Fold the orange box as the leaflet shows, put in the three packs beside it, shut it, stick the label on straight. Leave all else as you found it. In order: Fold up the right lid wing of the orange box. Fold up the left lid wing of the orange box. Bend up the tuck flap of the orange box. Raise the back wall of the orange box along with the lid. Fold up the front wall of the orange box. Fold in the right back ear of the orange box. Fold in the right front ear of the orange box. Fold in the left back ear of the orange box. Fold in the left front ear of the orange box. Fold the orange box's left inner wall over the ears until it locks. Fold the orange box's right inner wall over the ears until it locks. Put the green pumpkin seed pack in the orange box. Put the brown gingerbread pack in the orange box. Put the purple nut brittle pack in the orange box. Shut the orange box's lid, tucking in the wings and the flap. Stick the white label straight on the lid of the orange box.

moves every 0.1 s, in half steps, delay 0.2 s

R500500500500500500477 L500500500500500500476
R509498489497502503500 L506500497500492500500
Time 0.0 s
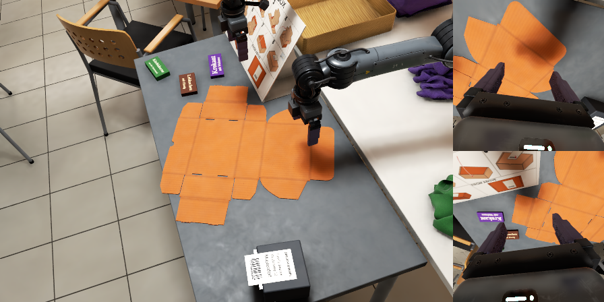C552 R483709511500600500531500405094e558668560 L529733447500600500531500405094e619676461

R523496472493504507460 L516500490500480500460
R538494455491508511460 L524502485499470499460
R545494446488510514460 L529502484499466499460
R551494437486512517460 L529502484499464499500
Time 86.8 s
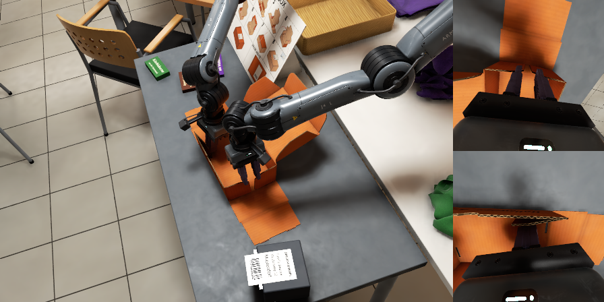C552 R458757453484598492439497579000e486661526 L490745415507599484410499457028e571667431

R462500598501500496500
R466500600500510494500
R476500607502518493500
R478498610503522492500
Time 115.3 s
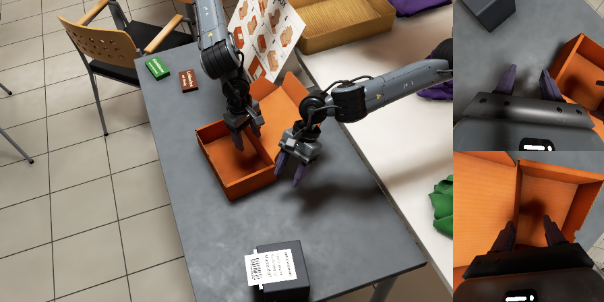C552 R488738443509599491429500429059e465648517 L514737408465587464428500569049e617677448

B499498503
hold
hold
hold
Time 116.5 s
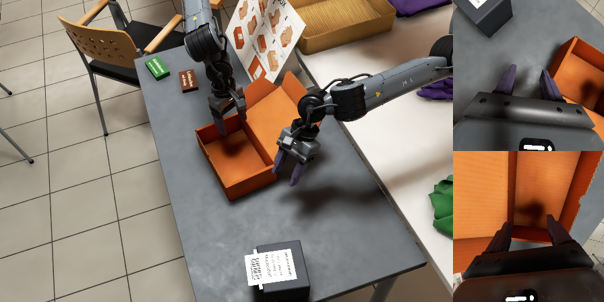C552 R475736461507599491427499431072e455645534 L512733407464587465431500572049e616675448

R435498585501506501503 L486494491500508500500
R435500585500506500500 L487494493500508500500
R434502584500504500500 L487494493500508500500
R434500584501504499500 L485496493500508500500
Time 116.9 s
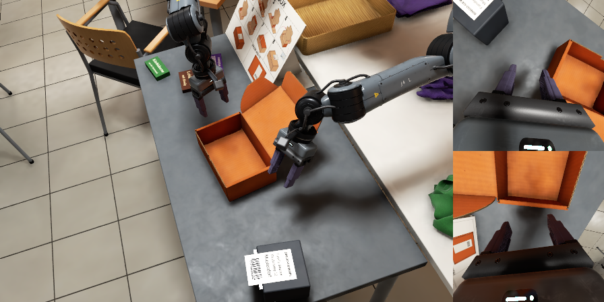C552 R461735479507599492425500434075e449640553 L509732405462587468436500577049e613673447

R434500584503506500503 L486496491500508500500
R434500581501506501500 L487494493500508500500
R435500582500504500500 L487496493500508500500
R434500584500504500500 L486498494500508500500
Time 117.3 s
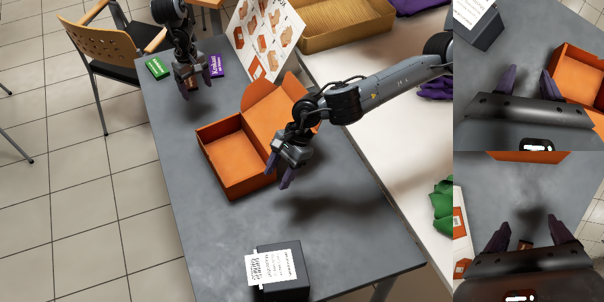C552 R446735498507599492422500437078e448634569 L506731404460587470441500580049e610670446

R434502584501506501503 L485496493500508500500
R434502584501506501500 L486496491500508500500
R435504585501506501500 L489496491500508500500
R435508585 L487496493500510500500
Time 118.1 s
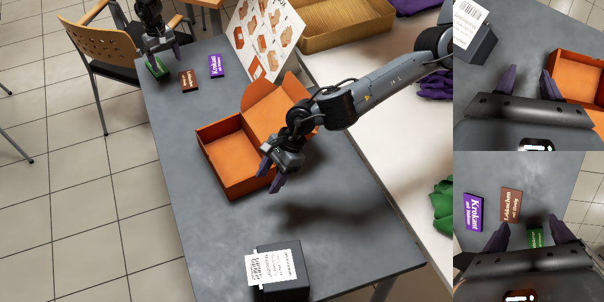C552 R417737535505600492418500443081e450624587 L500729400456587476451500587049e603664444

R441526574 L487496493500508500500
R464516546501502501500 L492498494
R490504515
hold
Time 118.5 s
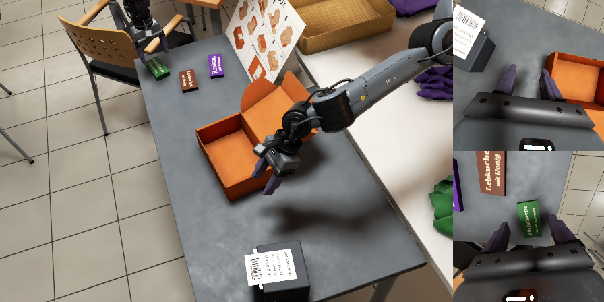C552 R403743553505600493416500446081e450626587 L497728399455587479457500590049e599660443

R501500499
hold
hold
R499500499 L500498500
L497498500
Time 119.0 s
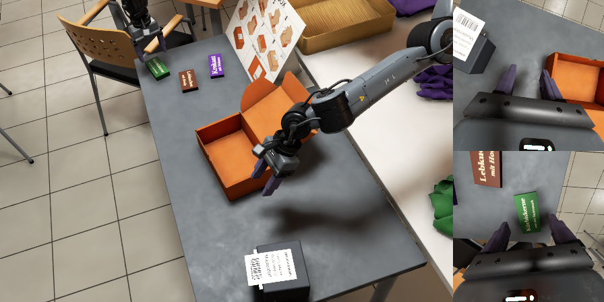C552 R401743555504600493415500447081e450627587 L496728398455587479457500590049e598660443

hold
hold
hold
R501542501
R503580503
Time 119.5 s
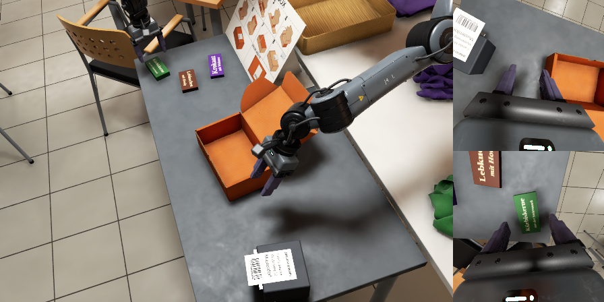C552 R401743555504600493415500447081e450627587 L496728398455587479457500590049e598659443

R506584500
R503564500500502500500
R499534501
hold
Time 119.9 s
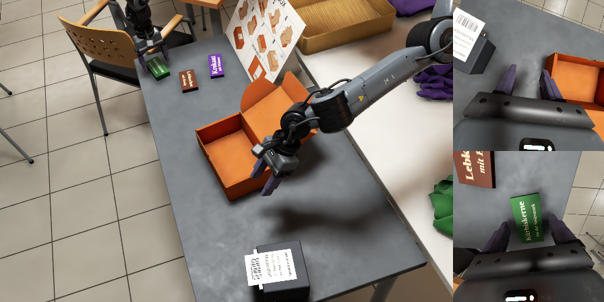C552 R402756555505600493415501447081e451636581 L496728398455587479457500590049e598659443

hold
R500500500500500500497
hold
hold
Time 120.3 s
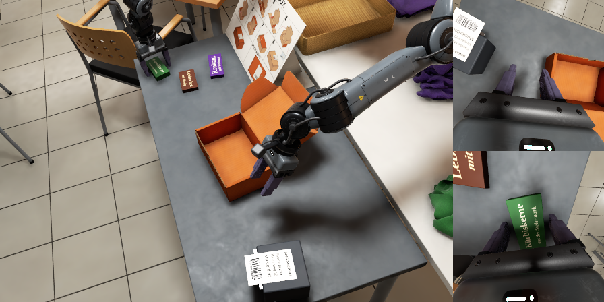C552 R402761555505600493415500448081e451639578 L496728398455587479457500590049e598659443

hold
hold
R499500499500500500497
hold
R500500500500500500497
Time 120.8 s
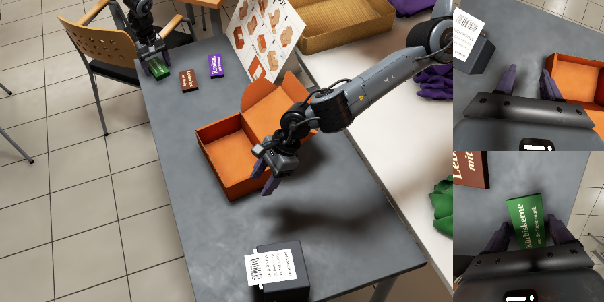C552 R402761555505600493415500447078e451639578 L496728398455587479457500590049e598659443

hold
R500500500500500500497
hold
R500500500500500500497
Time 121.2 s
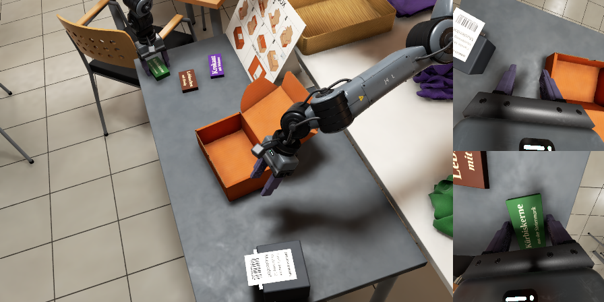C552 R402761555505600493415501447069e451639578 L496728398455587479457500590049e598659443

hold
R500500500500500500497
hold
R500500500500500500497
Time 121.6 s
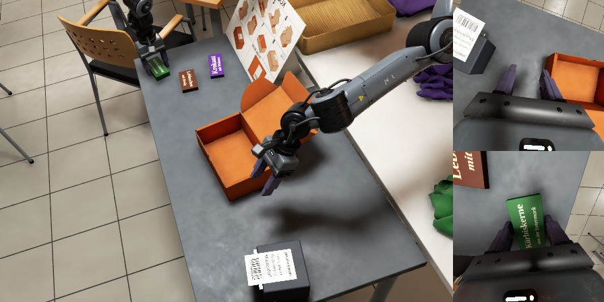C552 R402761555505600493415501447066e451639578 L496728398455587479457500590049e598659443

hold
R500500500500500500497
hold
R500500500500500500497
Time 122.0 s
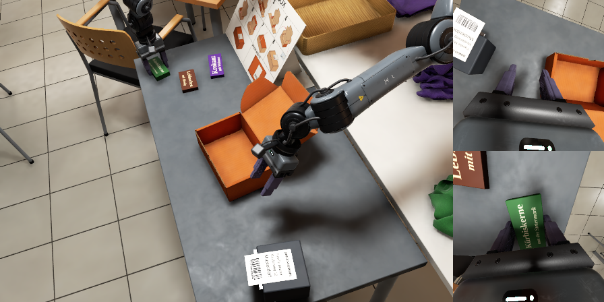C552 R402761555505600493415501447060e451639578 L496728398455587479457500590049e598659443

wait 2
R500496500500500500497
R500480500
R500462500
R499454501
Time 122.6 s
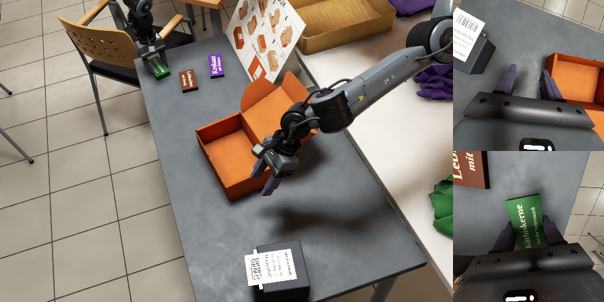C552 R402760555505600493415501447055e451639578 L496728398455587479457500590049e598659443

R499456501
R500474500
R501492499
hold
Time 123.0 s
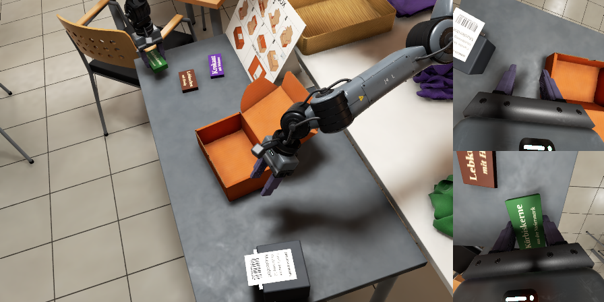C552 R402751555504600493415500448055e450632583 L496728398455587479457500590049e598659443

hold
R500454500
R501410496
R513404479
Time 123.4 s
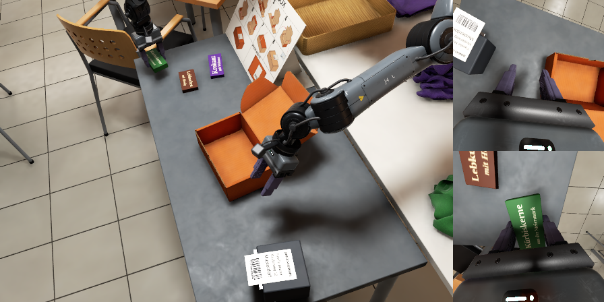C552 R402750555505600493415501447055e450632584 L496728398455587479457500590049e598659443

R532424452
R549452430500502500500
R557476417
R559492415499502499500
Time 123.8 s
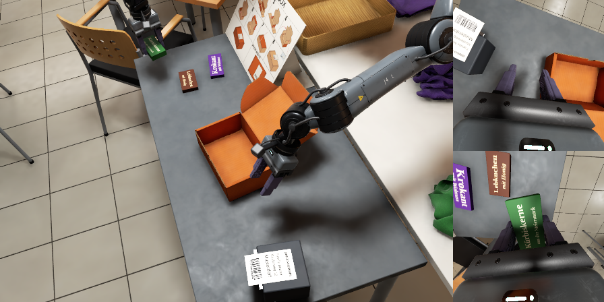C552 R407731548504600493415500448055e451620591 L496728398455587479457500590049e598659443

R558498410499504499500 L500500500
R559500412
R561500410500502500500
R561500413500502500500e491522459
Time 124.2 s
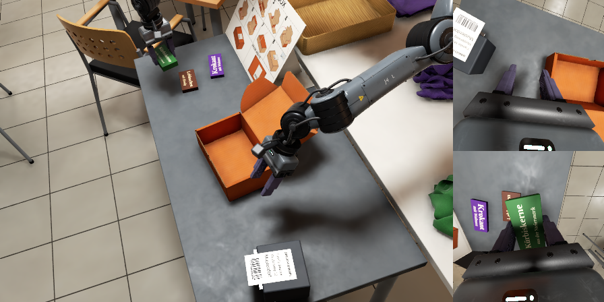C552 R420729528504600493413500450055e450622589 L496728398455587479457500590049e598659443

R559498412e490520449
R558500413500502500500
R559502415500504500500
R561502413
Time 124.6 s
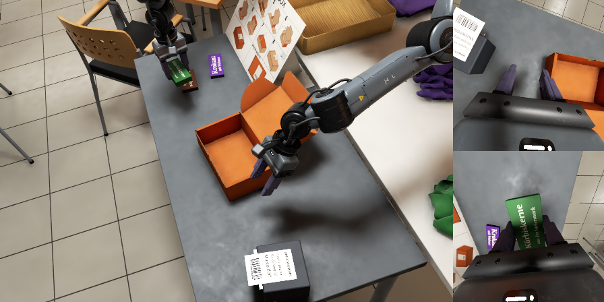C552 R433729509504600493413500451055e448627579 L496728398455587479457500590049e598659443

R559502412499502499500
R559504412500502500500
R559506412500502500500
R559506412500502500500
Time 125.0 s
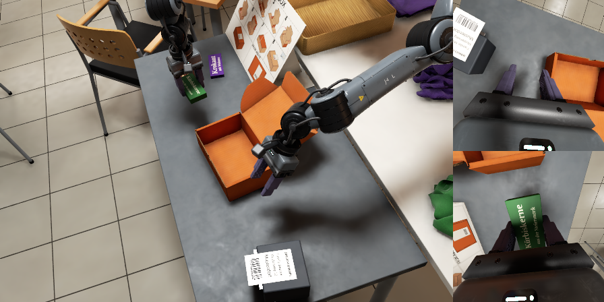C552 R447730490504600492412500453055e448634565 L496728398455587479457500590049e598659443

R559506415500502500500
R559506415500502500500
R559506412500504500500
R559506412
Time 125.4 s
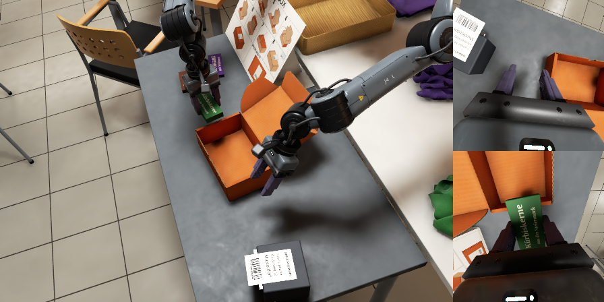C552 R460731470504600493411500454055e450641547 L496728398455587479457500590049e598659443

R561506413500502500500
R558506413
R555512419499502501500
R535546450
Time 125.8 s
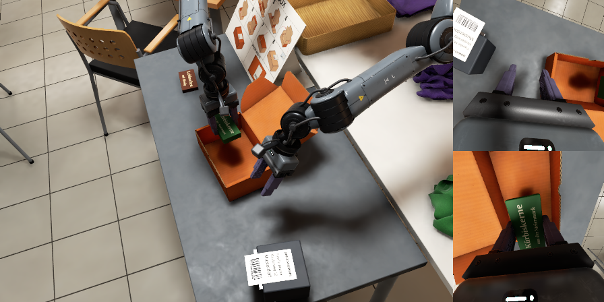C552 R473733451504600493410500456055e458645527 L496728398455587479457500590049e598659443

R510582485
R499598504
R497594506
R499574501
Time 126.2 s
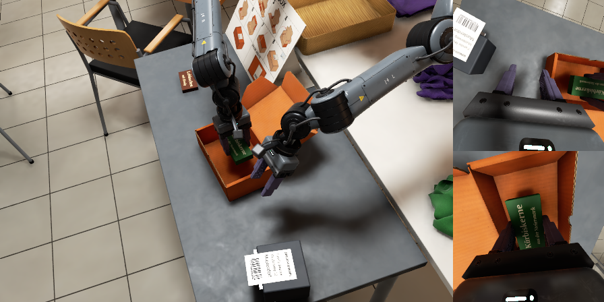C552 R479745442503600493410500457055e467650515 L496728398455587479457500590049e598659443

R500548500500500500515
R497522500
hold
R499500501
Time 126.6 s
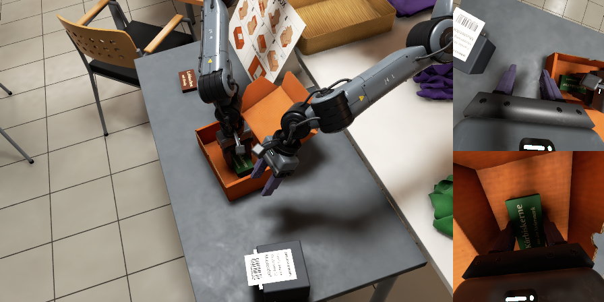C552 R480759442504600493410500457055e474656512 L496728398455587479457500590049e598659443

hold
hold
R500494500
R500468500
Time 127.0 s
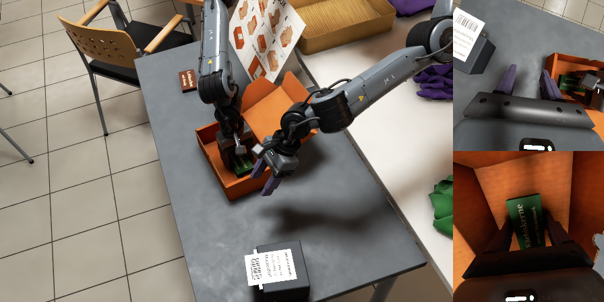C552 R479760442503600493410500457070e474656512 L496728398455587479457500590049e598659443

R497438500
R497426500
R500424500
R503426500
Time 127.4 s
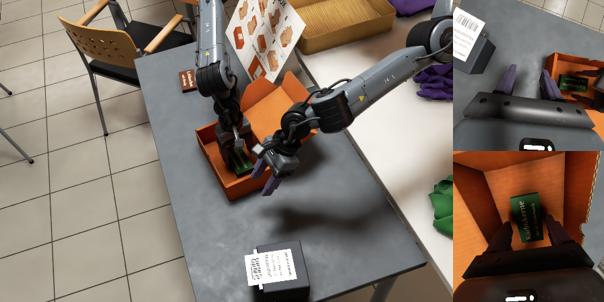C552 R479750442503600492410500457070e471653514 L496728398455587479457500590049e598659443

R497430506
R478456541501502499500
R462480579500506500503
R454492600500506500500
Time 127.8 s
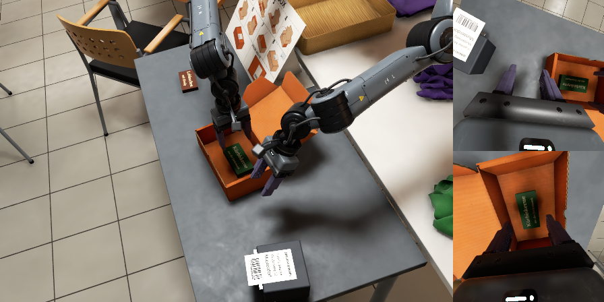C552 R479735443503600492410500457070e465647517 L496728398455587479457500590049e598659443

R453494598500506497505
R453492593500506497500
R453492593500506500504
R455492594500506500500
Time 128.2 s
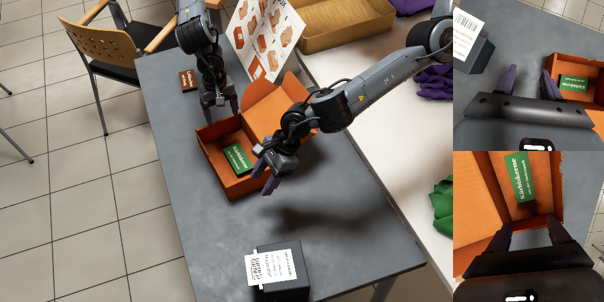C552 R468732464503600492408500462075e454645536 L496728398455587479457500590049e598659443

R455492597500506500500
R453490595500506500500
R455492594500506500503
R455492594499506499500
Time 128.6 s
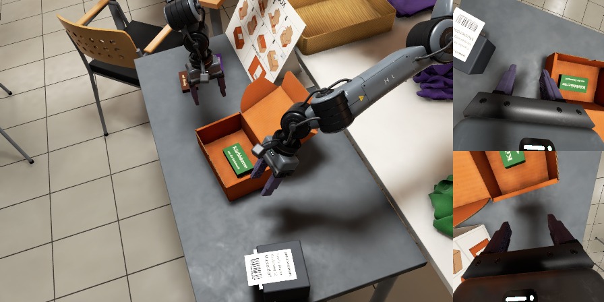C552 R458730485503600491406499466076e449639557 L496728398455587479457500590049e598659443

R455492594499506499500
R452490594501506499500
R453492593501506499503
R455492594500506500500
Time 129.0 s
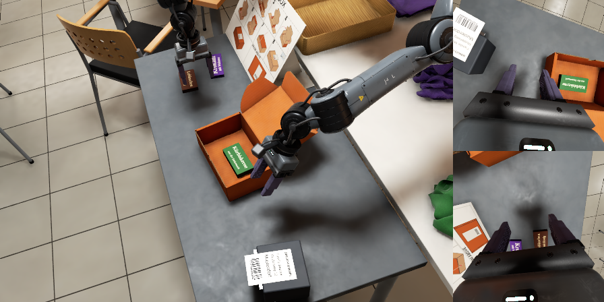C552 R448728506503600491404500471079e448630577 L496728398455587479457500590049e598659443

R455496594500506500500
R458514588500506500500
R462538576500506500500
R477568545
